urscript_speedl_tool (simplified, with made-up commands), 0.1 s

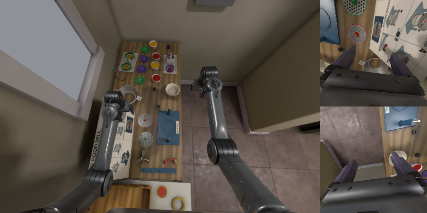R 239 743 382, 0 100 0, -100 0 4, 94. L -222 776 265, 0 100 0, -100 0 4, 94. Base. Camera 1013, 0 93 36, 100 0 0

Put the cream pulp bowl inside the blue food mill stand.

right: speedl(in_tool([0.000, 0.000, 0.000, 0.00, 0.00, 0.00]), a=5)
right: rq_move(0)
left: speedl(in_tool([0.000, -0.001, 0.000, 0.00, 0.00, 0.00]), a=5)
left: rq_move(0)
set_base([0.000, 0.000, 0.00])
